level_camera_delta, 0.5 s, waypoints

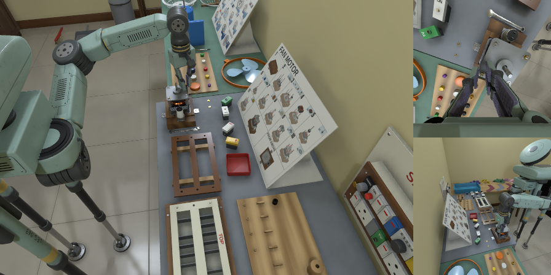R -105 640 842, 0 100 0, -87 0 -49, 14. Base. Camera 770, -3 75 66, 100 4 0

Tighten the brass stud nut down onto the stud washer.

R504500506500373500500
